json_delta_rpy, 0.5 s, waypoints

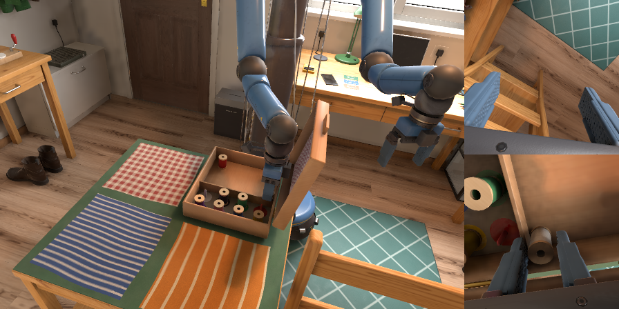R 559 -181 832, 0 0 -100, -92 40 0, 36. L 622 141 995, 0 0 -100, 0 100 0, 94. Base. Camera 1171 -422 1465, -77 15 -62, 13 99 8

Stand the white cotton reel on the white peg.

{"right": {"position": {"x": 0.2, "y": 0.0, "z": 0.0}, "rotation": {"roll": 0.1, "pitch": 0.0, "yaw": -0.1}, "grip": 0.20}, "left": {"position": {"x": 0.0, "y": -0.2, "z": 0.1}}}
